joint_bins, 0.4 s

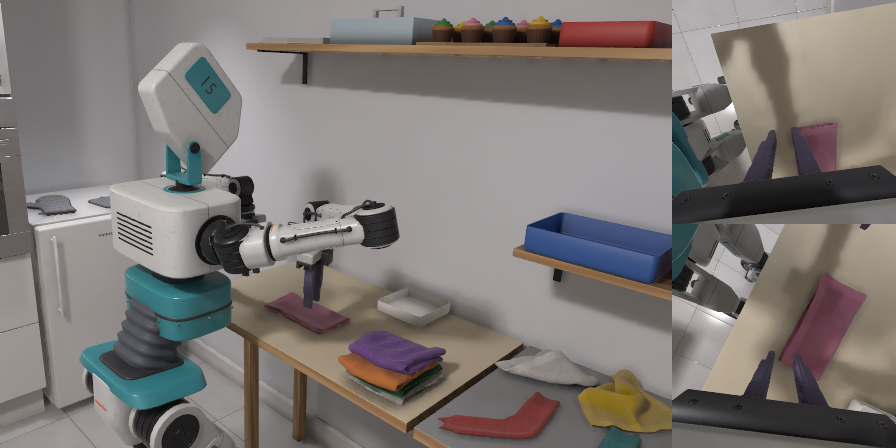R joints 114 54 -111 130 -81 74 -36, 348 -175 879, 4 11 -99, 94 32 7, 34. L joints 89 41 -82 126 95 -86 -6, 342 87 889, 0 -18 -98, 100 -2 0, 28. Torso joints 287. Base. Camera -655 -1190 1514, 70 65 -28, 69 -72 4

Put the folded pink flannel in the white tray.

125 120 130 122 130 129 115 68 129 134 130 129 131 127 123 64 128 128 128 128
